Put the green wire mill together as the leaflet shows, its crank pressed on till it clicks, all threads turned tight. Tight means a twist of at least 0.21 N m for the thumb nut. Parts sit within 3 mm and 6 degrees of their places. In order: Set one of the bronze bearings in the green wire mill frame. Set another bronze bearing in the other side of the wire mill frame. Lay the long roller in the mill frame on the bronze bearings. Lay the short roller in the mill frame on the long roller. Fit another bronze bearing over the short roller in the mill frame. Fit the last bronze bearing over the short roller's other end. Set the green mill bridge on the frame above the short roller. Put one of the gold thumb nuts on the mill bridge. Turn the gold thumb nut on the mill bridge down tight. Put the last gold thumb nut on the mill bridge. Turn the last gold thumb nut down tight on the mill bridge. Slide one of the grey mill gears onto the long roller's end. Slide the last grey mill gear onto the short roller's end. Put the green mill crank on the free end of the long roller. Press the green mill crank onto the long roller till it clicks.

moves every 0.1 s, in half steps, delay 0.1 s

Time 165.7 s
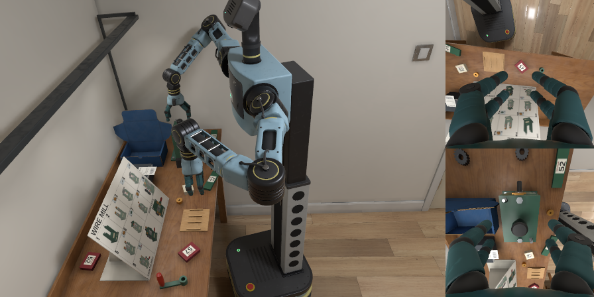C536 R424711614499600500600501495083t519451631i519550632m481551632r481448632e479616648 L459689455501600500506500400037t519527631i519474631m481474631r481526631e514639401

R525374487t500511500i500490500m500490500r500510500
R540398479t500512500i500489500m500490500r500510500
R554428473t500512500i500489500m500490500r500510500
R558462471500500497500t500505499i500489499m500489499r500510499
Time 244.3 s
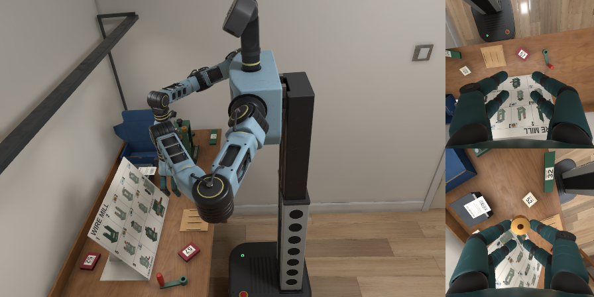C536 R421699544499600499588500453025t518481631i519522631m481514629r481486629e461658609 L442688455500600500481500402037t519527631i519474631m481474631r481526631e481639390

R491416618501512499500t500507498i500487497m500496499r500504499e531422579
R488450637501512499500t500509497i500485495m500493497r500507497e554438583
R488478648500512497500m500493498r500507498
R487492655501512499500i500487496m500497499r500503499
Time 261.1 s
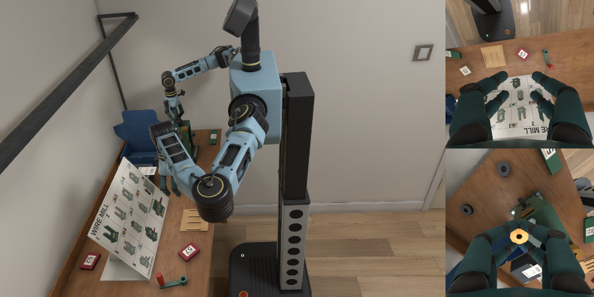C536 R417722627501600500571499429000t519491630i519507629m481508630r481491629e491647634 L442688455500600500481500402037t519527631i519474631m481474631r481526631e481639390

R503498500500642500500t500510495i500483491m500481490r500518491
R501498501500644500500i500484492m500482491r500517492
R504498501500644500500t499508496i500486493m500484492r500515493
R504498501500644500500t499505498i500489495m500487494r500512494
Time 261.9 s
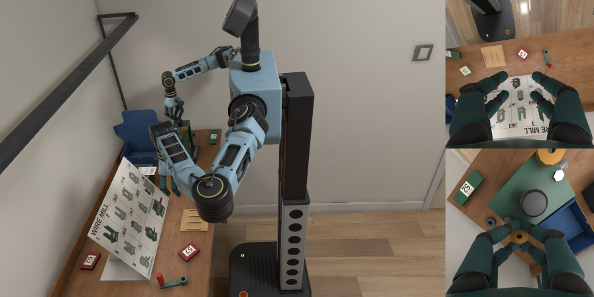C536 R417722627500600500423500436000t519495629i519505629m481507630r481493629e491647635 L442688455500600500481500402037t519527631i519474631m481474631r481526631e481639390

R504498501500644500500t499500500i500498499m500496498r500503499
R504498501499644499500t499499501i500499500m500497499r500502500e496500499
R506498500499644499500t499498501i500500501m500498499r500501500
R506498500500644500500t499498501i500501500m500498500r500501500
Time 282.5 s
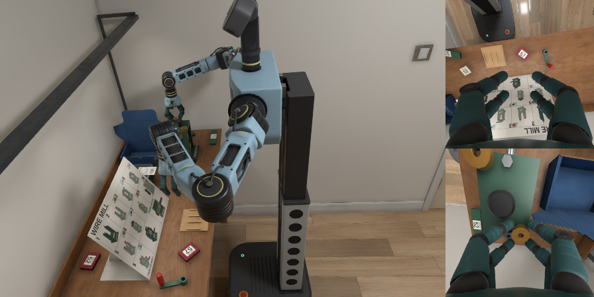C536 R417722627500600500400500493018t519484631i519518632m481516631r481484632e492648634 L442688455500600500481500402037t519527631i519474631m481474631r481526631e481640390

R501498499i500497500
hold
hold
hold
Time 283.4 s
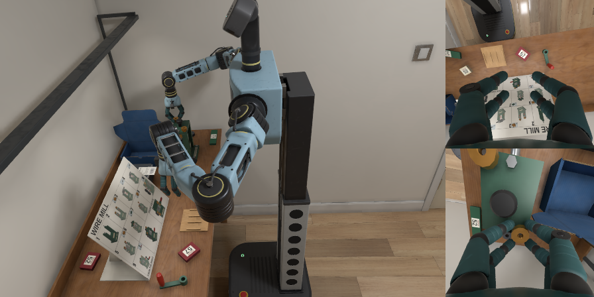C536 R417722627500600500401500483015t519484631i519515632m481516631r481484631e491648634 L442688455500600500481500402037t519527631i519474631m481474631r481526631e481640390

R503490500500432500500
R503494500500434500500
R501502499500434500500
R501508499500434500500i500501500r500499500
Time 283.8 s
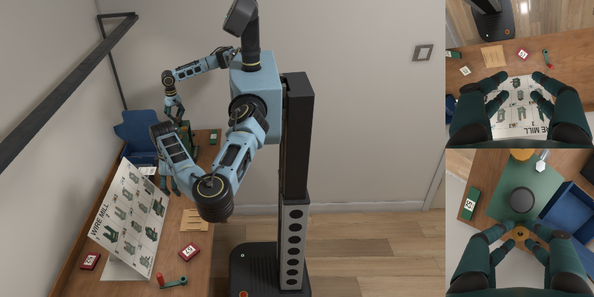C536 R417720627500600500415500447015t519484631i519515632m481516631r481484631e491648634 L442688455500600500481500402037t519527631i519474631m481474631r481526631e481640390

R501510499500434500500
R501510499501436501500t500505500i500494500m500494500r500506500
R503506500501454501500
Rt500505500m500494500
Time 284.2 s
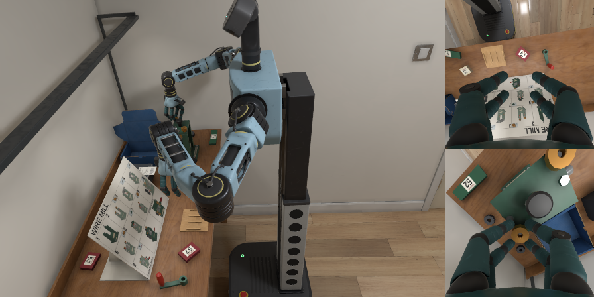C536 R417722627501600500441500419014t519485631i519515632m481515631r481484632e491648634 L442688455500600500481500402037t519527631i519474631m481474631r481526631e481640390

R504500498t500503500i500498500m500494500r500506500
Rt500500499i500499499m500493499r500502499
Rt500499500m500493499
Rt500512495i500480491m500481491r500519491
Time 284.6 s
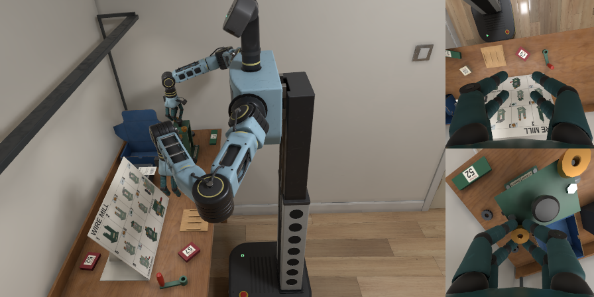C536 R417722627500600500450500413007t519489631i519512632m481511632r481489632e491648634 L442688455500600500481500402037t519527631i519474631m481474631r481526631e481640390

Rt500523488i500466479m500467478r500534479
R503500500500508500500t500530481i500458466m500459465r500542466
R504498501500544500500i500460467
R506496500500578500500t498524484m500465469r500534470e497496500
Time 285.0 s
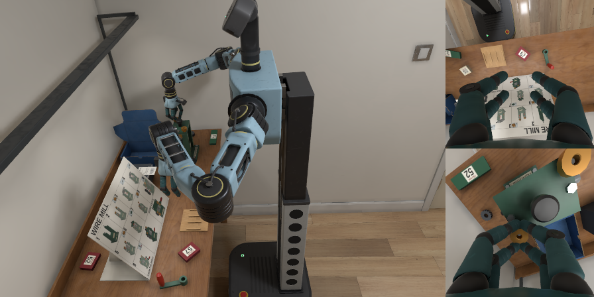C536 R417723627500600500449500414000t520495628i519506630m481503629r481498629e491648634 L442688455500600500481500402037t519527631i519474631m481474631r481526631e481640390

R504496501500574500500r500534471
Rt498520486i500463469
R509496502500518500500t498518488
Rm500461466r500530474
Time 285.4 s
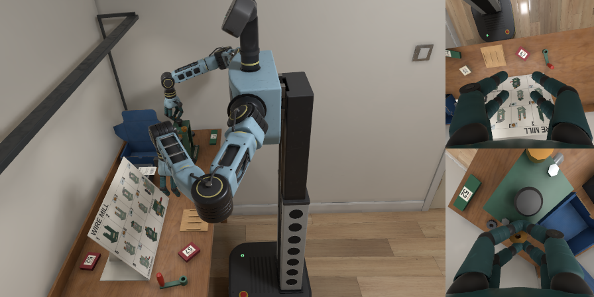C536 R416723627500600500422500437000t520500626i519505630m481507631r481501627e491648634 L441688455500600500481500402037t519527631i519474631m481474631r481526631e481639390

R507496501i500462468
hold
R507496501500520500500
R507496501501554501500i500461467
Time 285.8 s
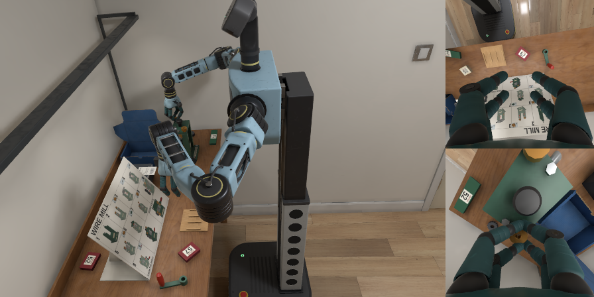C536 R416723627500600499421500438000t520500626i519507631m481508632r481502626e491648634 L441688455500600500481500402037t519527631i519474631m481474631r481526631e481639390

R507496501501566501500
R508496500501552501500
hold
Rm500457464
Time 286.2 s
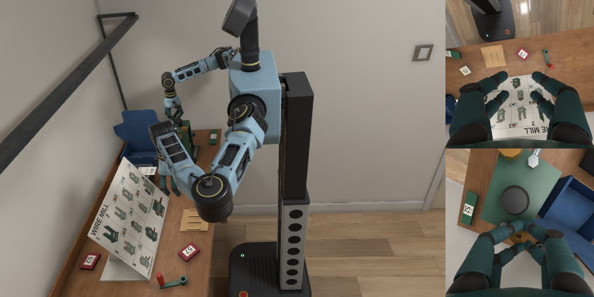C536 R417723627500600499408500462000t520500626i519507631m481510632r481503626e491648634 L442688455500600500481500402037t519527631i519474631m481474631r481526631e481639390

Rr500527476
hold
R507496498503502500500t499518489i500461467m500457465
R507496498503494500500t499511494i500470478m500466476r500518486
R507496498501488501500t499497501i500491493m500487492r500498500
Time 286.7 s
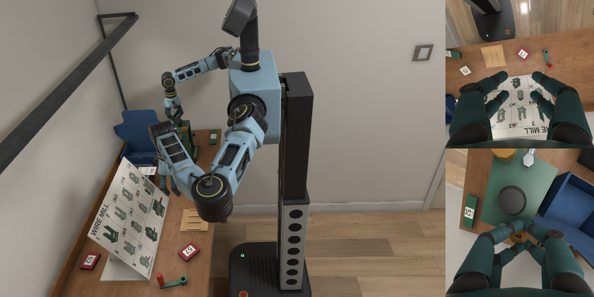C536 R417723627500600499406500465000t521500626i519507631m481510632r481504626e491648634 L441688455500600500481500402037t519527631i519474631m481474631r481526631e481639390

R507494498500488500500t498486505i500507500m500504499r500482505
R507490498t498484505i500510500m500506499r500479506
R508484500r500475506
R511480499t498489503i500507500r500473506
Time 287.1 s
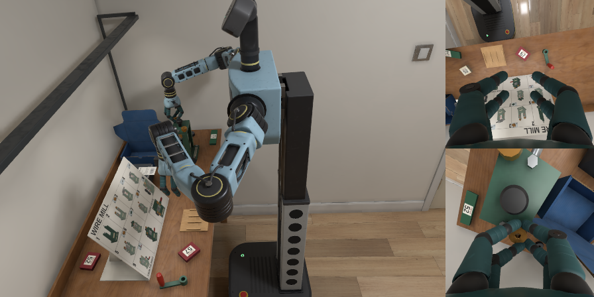C536 R416722627500600499409500459003t521492629i519511631m481514632r481501626e491648634 L441688455501600500481500402037t519527631i519474631m481474631r481526631e481639390

R513484501t498492502i500502500m500501500r500472506
Rt498496501r500475505
Rt499501500r500497501
Rr500508499
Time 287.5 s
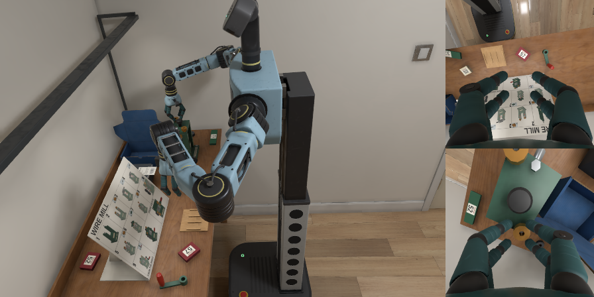C536 R418720627500600499409500459020t519480632i519517631m481517631r481474632e492647635 L442688455500600500481500402037t519527631i519474631m481474631r481526631e481639390

Rr500511499
hold
hold
hold
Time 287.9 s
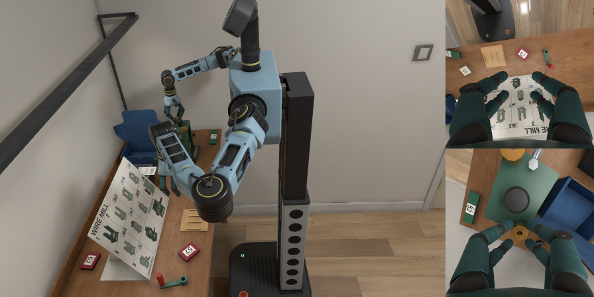C536 R417720627500600499409500459018t518483632i519517631m481517631r481481631e491647634 L441688455501600500481500402037t519527631i519474631m481474631r481526631e481640390

R506496500r500501500
hold
hold
hold
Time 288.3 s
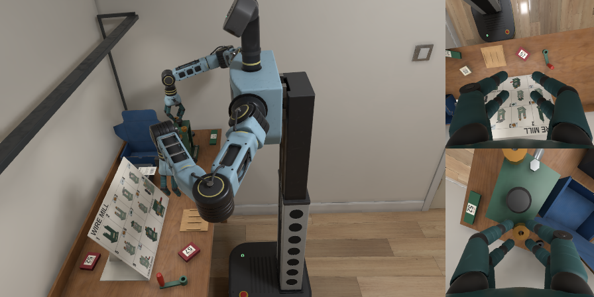C536 R418720627500600499409500459018t518483632i519517631m481517631r481483631e492647635 L442688455500600500481500402037t519527631i519474631m481474631r481526631e481640390

hold
hold
R504478498
R503454500t500495499i500506500m500506500r500495500
R501420499t500483499i500517500m500517500r500483500
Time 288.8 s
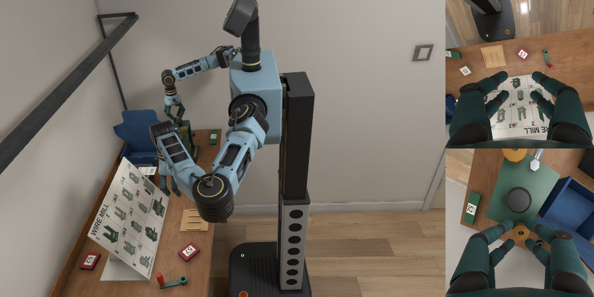C536 R418719627500600499409500459018t518483632i519517631m481517631r481483631e492647635 L442688455500600500481500402037t519527631i519474631m481474631r481526631e481639390

R503396500t500481500i500520500m500520500r500480500
R503376503
R508370512
R519392544
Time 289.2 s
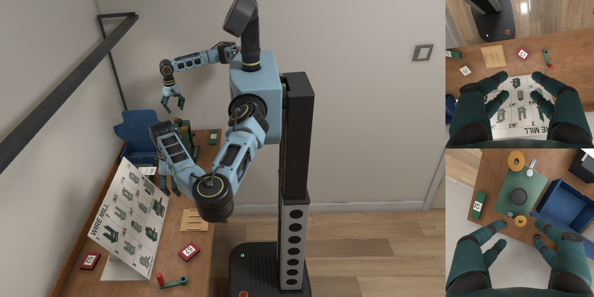C536 R418704627500600500409500459052t518465631i519534631m481533631r481467631e494642636 L442688455500600500481500402037t519527631i519474631m481474631r481526631e481640390

R533424577501494501500
R542460600506476505500
R544482598512454508500
R537494581516432512500
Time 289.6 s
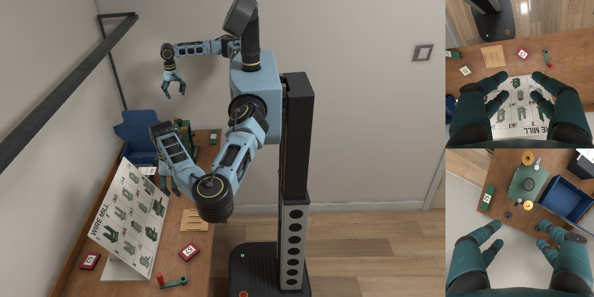C536 R422689640498600501412499452057t518463631i519537631m481537631r481463631e502633639 L442688455500600500481500402037t519527631i519474631m481474631r481526631e481639390

R530498562519420515500
R525498547522414514500
R522498541525412511500
R522500538528412511500
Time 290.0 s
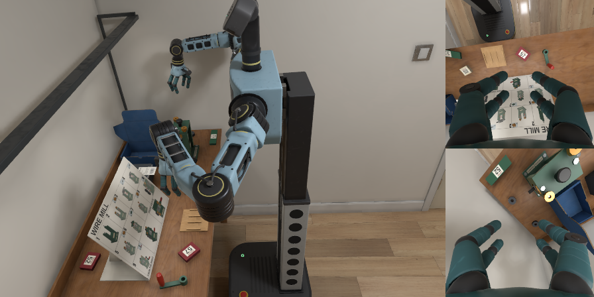C536 R427689651488599509442500419058t518463631i519537631m481537631r481463631e511625639 L442688455500600500481500402037t519527631i519474631m481474631r481526631e481640390

R520504537530414508500
R517516532533414508500e538468494
R516530525536416505500e529478494
R511548515537416504500e520486496
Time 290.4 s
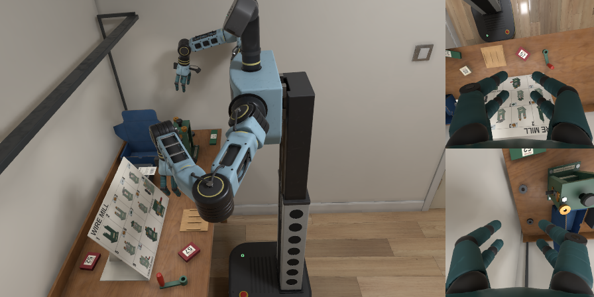C536 R429690657478596516482512402058t518463631i519537631m481537631r481463631e516620639 L442688455500600500481500402037t519527631i519474631m481474631r481526631e481640390

R509562505538418502500e510492498
R506572500543420500500e503498500
R505576497545420500500
R505580497547422499500
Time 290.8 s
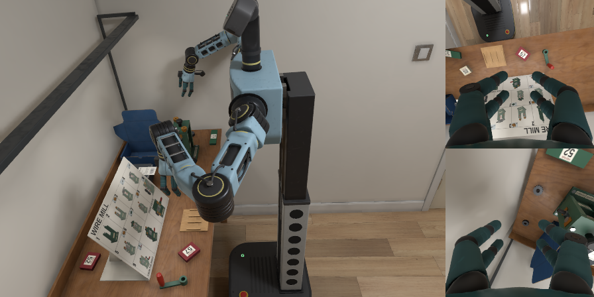C536 R430701659466591525534537413058t518463631i519537631m481537631r481463631e518618638 L442688455500600500481500402037t519527631i519474631m481474631r481526631e481639390

R504580496549422496500
R504582496551424494500
R504582496553426494500
R505582497555428493500
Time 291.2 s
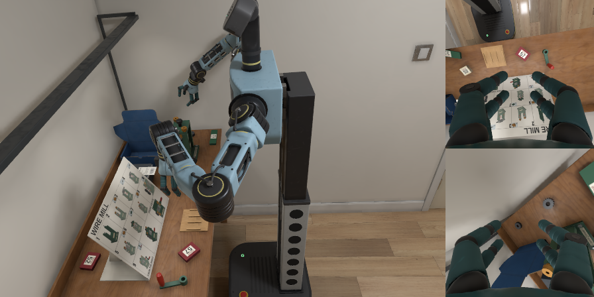C536 R430714659455583532567555450058t518463631i519537631m481537631r481463631e515622639 L442688455500600500481500402037t519527631i519474631m481474631r481526631e481639390

R504582496559430491500
R504582496560432490500
R504582496562436488500
R503580497564438488500
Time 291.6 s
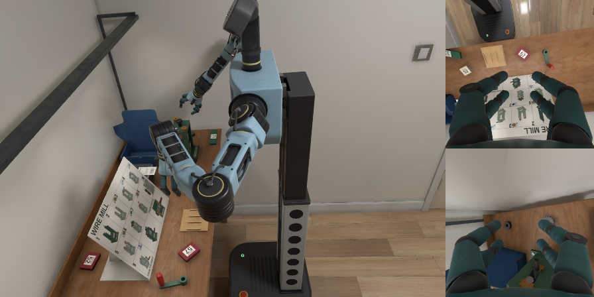C536 R431727659446576537580560494058t518463631i519537631m481537631r481463631e512628640 L442688455500600500481500402037t519527631i519474631m481474631r481526631e481639390

R503580497566440486500
R503580497569442486500
R503582497570444485500
R503582497573446485500
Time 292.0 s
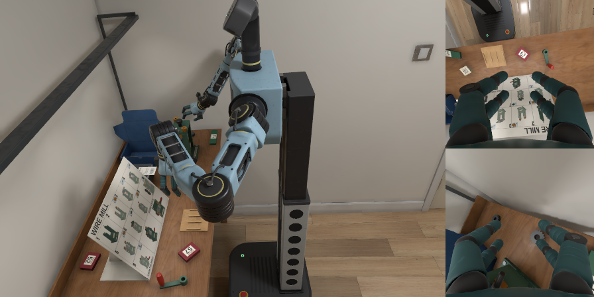C536 R431740659438566542578545544058t518463631i519537631m481537631r481463631e506640639 L442688455500600500481500402037t519527631i519474631m481474631r481526631e481639390

R503580497571448483500
R501568499564456485500
R503552500550466489500
R501530499532480494500
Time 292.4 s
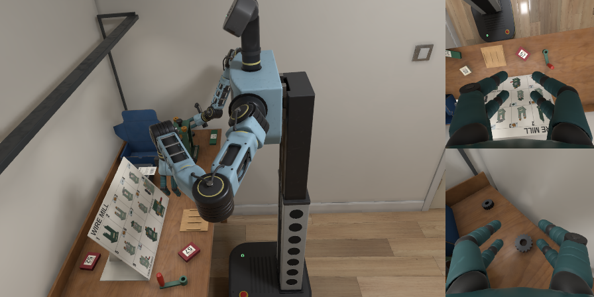C536 R430755659429553546559509580058t518463631i519537631m481537631r481463631e501657633 L442688455500600500481500402037t519527631i519474631m481474631r481526631e481639390

hold
hold
hold
hold
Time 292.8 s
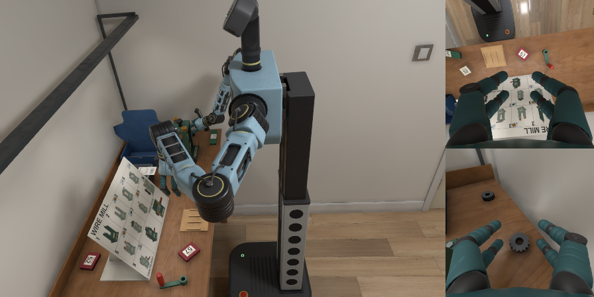C536 R430758659427550547554500584058t518463631i519537631m481537631r481463631e500660632 L442688455500600500481500402037t519527631i519474631m481474631r481526631e481639390

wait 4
R500500500
hold
R500500500
hold
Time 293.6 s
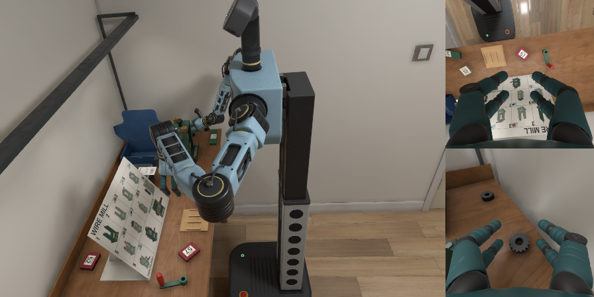C536 R430758659427550547554500584058t518463631i519537631m481537631r481463631e500660632 L442688455500600500481500402037t519527631i519474631m481474631r481526631e481639390

hold
R496512502
R490524502
R488532505
R486532506e479532476
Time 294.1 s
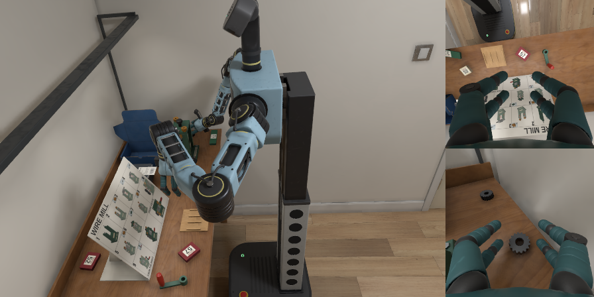C536 R429761660427550547554500584058t518463631i519537631m481537631r481463631e498663629 L442688455500600500481500402037t519527631i519474631m481474631r481526631e481639390

R489530506e477528477
R492526503499500499500e482526478
R496516502e489518485
Re495508493
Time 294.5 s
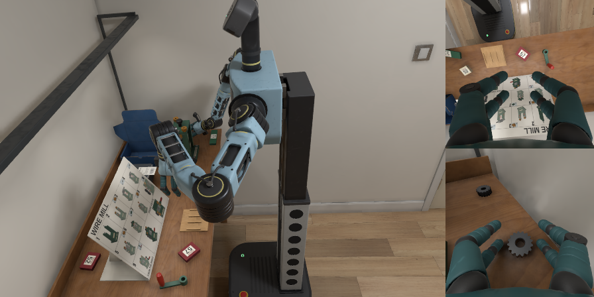C536 R427766661427550547554500584058t518463631i519537631m481537631r481463631e496667627 L442688455500600500481500402037t519527631i519474631m481474631r481526631e481640390

hold
Rt500506500i500494500m500494500r500506500
Rt500512500i500488500m500488500r500512500
Rt500512500i500488500m500488500r500512500
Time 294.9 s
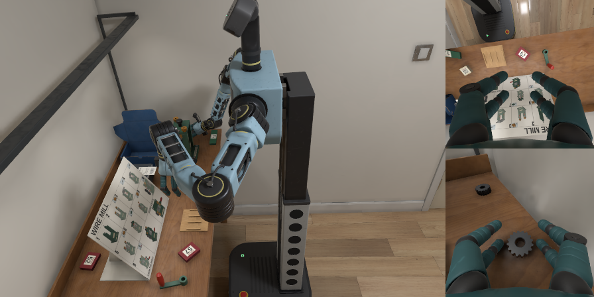C536 R427766661427550547554500584053t518466632i519535631m481535631r481465631e495668626 L442688455500600500481500402037t519527631i519474631m481474631r481526631e481639390

Rt500504499i500493499m500493499r500507499
Rt500514496i500479494m500478494r500521494
Rt500522491i500467486m500465485r500535485
Rt500524490i500465483m500461481r500538481
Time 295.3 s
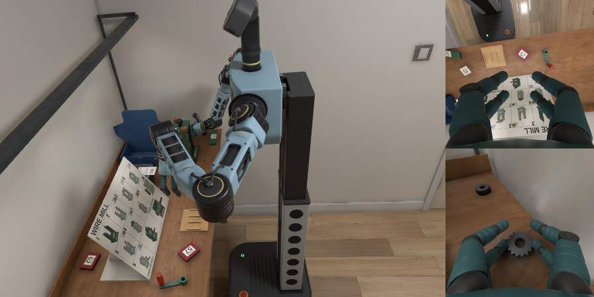C536 R427766661427550547554500584023t518479630i519519629m481526631r481474631e495668626 L442688455500600500481500402037t519527631i519474631m481474631r481526631e481639390

Rt500492503i500511504m500498500r500502500
Rr500502500
Rr500503500
Rm500496500
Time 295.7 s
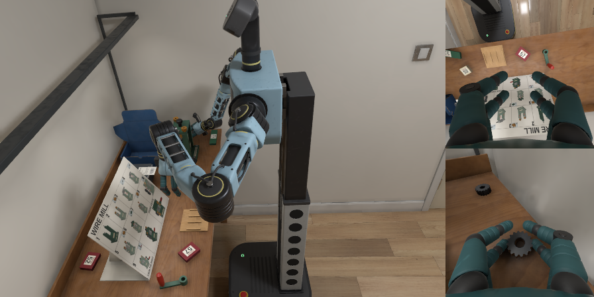C536 R427766661427550547554500584025t518478631i519519630m481527631r481473631e495668626 L442688455500600500481500402037t519527631i519474631m481474631r481526631e481639390

Rm500495500r500506500
hold
Rm500494499r500507499
Rm500493499r500507499
Rm500493498r500508498
Rm500492498
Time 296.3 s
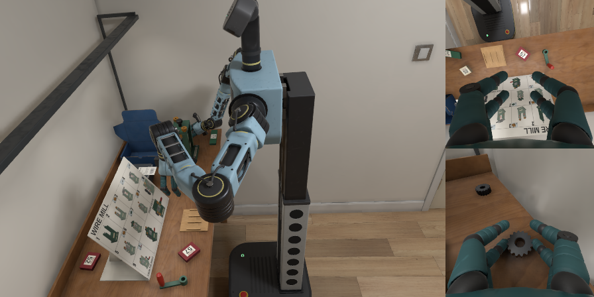C536 R427766661427550547554500584031t518476631i519523631m481527632r481473632e495668626 L442688455500600500481500402037t519527631i519474631m481474631r481526631e481639390

R504490498r500509498
R511472494m500491498
R516448491r500510498
R518426489m500490497
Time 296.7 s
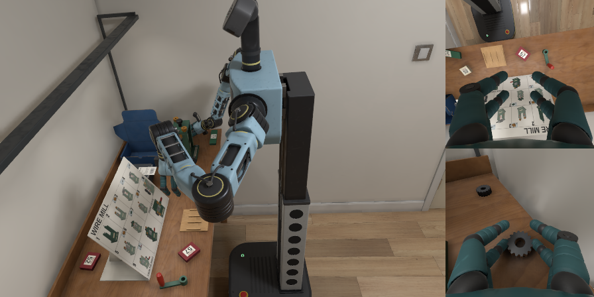C536 R428763660427551547554500584031t518476631i519523631m481527632r481473632e497664629 L442688455500600500481500402037t519527631i519474631m481474631r481526631e481639390

R514402491501498501500r500510497
R507380495m500489497r500511497
R503362497
R501352499m500489497r500512497
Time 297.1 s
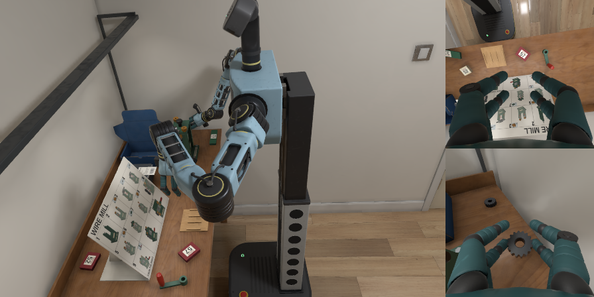C536 R430748659427550547554500584031t518476631i519523631m481527631r481473632e501653635 L442688455500600500481500402037t519527631i519474631m481474631r481526631e481639390

R499346499m500488497
R500344497r500513496
R499344499m500487497
R501344499r500514496
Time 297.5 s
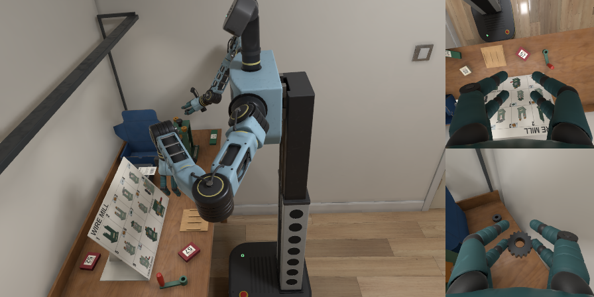C536 R430723659427551547554500584031t518476631i519523631m481526631r481474631e510634639 L442688455500600500481500402037t519527631i519474631m481474631r481526631e481639390

R500346497497502503500m500486497e563398484
R501350493493506505500r500514496e561404477
R501372484481518510500r500515496e554424476
R501406472464532516500m500485496
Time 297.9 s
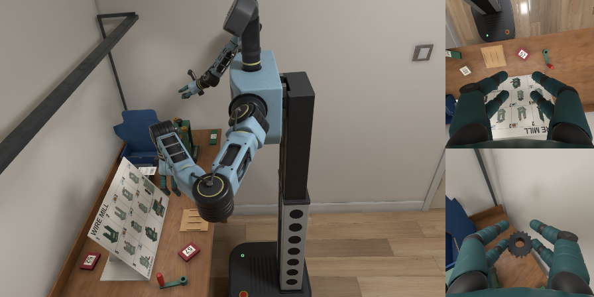C536 R430695658428551547557504582031t518476631i519523631m481527631r481474631e522612636 L442688455500600500481500402037t519527631i519474631m481474631r481526631e481639390

R501442460447546523500
R502472453439556526500m500484496r500516496
R502488453436560529500
R503496452438562530500m500483495r500517495
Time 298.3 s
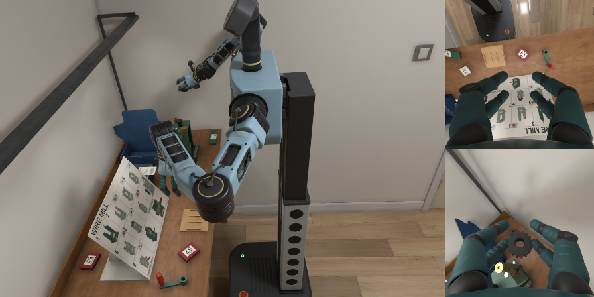C536 R430688652435557550575536555031t518476631i519524631m481527631r481474631e525610635 L442688455500600500481500402037t519527631i519474631m481474631r481526631e481640390

R503496452439564532500
R503496452441566530500m500482495r500517495
R501496450444568530500
R501498450446568530500m500481495r500518495
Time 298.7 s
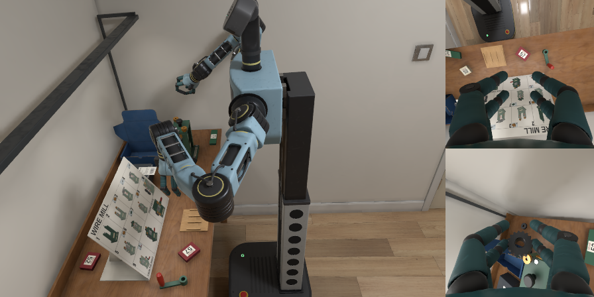C536 R430688644444564552578562508031t518476631i519524631m481526631r481474631e524614637 L442688455500600500481500402037t519527631i519474631m481474631r481526631e481639390

R501498450449570530500
R503498452451572531500
R503496452452574532500m500480494r500519495
R504498453455574532500
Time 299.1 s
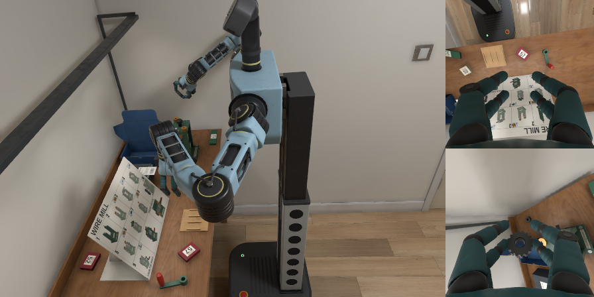C536 R430688637452570554562570464031t518476631i519524631m481527632r481474631e520619638 L442688455500600500481500402037t519527631i519474631m481474631r481526631e481639390

R503496452457576534500m500479494r500519494
R503498452458576532500r500520494
R500498452461578532500m500478493
R502498453464580532500
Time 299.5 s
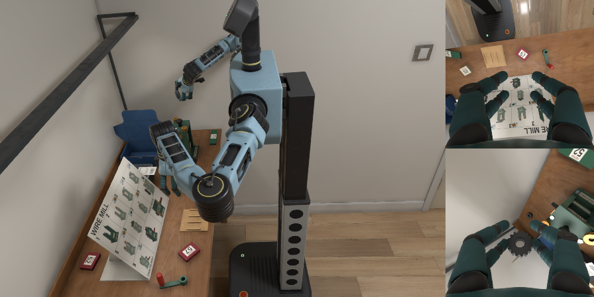C536 R431688629462575554524564427031t518476631i519524631m481526632r481474631e514625639 L442688455500600500481500402037t519527631i519474631m481474631r481526631e481639390

R502498453468582533500
R503498452469582534500m500477492r500521493
R503498452471582533500
R503496452474584533500
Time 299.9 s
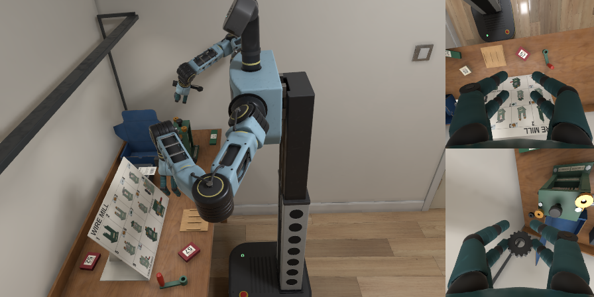C536 R431688621473580554475549416031t518476631i519524631m481526631r481474631e505632639 L442688455500600500481500402037t519527631i519474631m481474631r481526631e481639390

R503498452476586532500m500476492r500522493
R502498453479586532500e440534484
R503498452482586532500e441530482
R502498453485586532500m500475492r500523492e444530479
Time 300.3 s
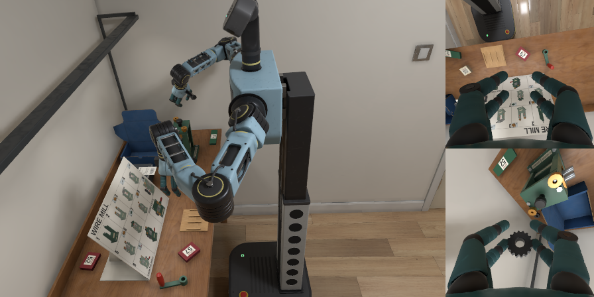C536 R431688613485583553430529435031t518476631i519524631m481526631r481474631e495638637 L442688455500600500481500402037t519527631i519474631m481474631r481526631e481639390

R503498452488586532500e442530475
R502498453490588532500m500475491e442510478
R503498457490582529500m500474491e448492480
R502496464494568524500r500524492e457480485
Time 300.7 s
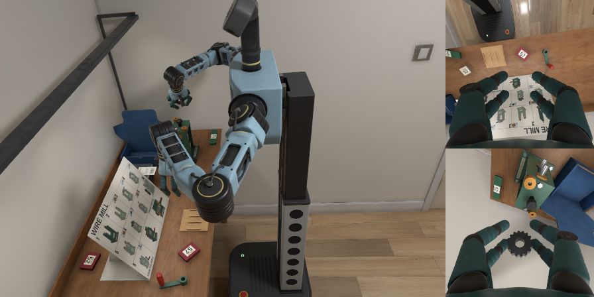C536 R431688604497585552402508482031t518476631i519524631m481526631r481474631e484642633 L442688455500600500481500402037t519527631i519474631m481474631r481526631e481640390

R503498476495548517500r500524491e471488487
R504498487e486490495
Rm500473490r500525491e496496499
R504498498499502501500
